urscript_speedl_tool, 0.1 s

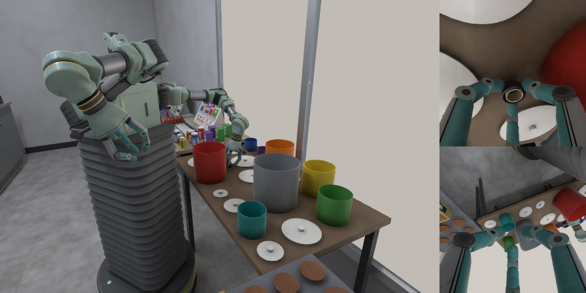R -232 225 598, 38 87 33, 31 -45 84, 28, tips 0 -22 146, 19 11 147, -19 11 147. L 34 558 1236, -27 96 1, -38 -10 -92, 32, tips 0 24 147, 20 -12 147, -21 -12 146. Base. Camera 589, -1 34 94, 100 3 0

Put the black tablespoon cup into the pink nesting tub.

speedl(in_tool([0.000, 0.000, 0.000, 0.00, 0.00, 0.00]), a=5) # right
rq_move(204) # right
set_thumb([0.000, 0.000, 0.000]) # right
set_index([0.000, 0.000, 0.000]) # right
set_middle([0.000, 0.000, 0.000]) # right
speedl(in_tool([-0.022, 0.006, -0.073, 0.00, 0.00, 0.00]), a=5) # left
rq_move(224) # left
set_thumb([0.000, 0.000, 0.000]) # left
set_index([0.000, 0.000, 0.000]) # left
set_middle([0.000, 0.000, 0.000]) # left
set_base([0.000, 0.000, 0.00])
